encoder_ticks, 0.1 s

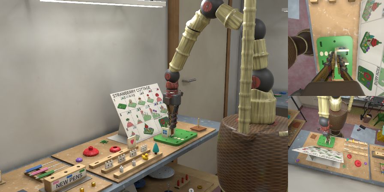R joints -13 11 39 103 1 27 -90, 488 107 96, 0 0 -100, 98 21 0, 6. Torso joints 260. Base. Camera -771 1320 645, 76 -61 -21, -63 -78 -1
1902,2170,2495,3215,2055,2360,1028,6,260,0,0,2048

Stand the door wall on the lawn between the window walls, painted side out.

1901,2173,2497,3214,2056,2354,1028,0,260,0,0,2048
